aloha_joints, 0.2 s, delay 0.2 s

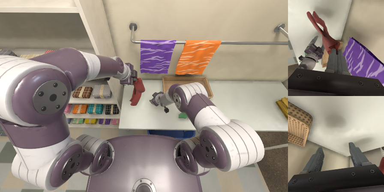R joints -14 1 93 64 -4 -14 -26, 470 -81 133, 56 16 -81, -62 73 -28, 69. L joints -16 -11 28 114 22 16 -97, 436 57 394, 49 -25 -84, 86 0 50, 4. Torso joints 817. Base. Head 0 57. Camera 11 0 879, 54 0 -84, 0 -100 0
[-0.281, -0.183, 0.493, 1.995, 0.375, 0.285, -1.690, 0.04, -0.249, 0.012, 1.632, 1.111, -0.069, -0.241, -0.461, 0.73, 0.817, 0.000, 0.000, 0.000, 0.002, 1.001]

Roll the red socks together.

[-0.281, -0.184, 0.493, 1.996, 0.376, 0.284, -1.690, 0.05, -0.249, 0.012, 1.632, 1.111, -0.069, -0.241, -0.461, 0.73, 0.817, 0.000, 0.000, 0.000, 0.001, 1.001]
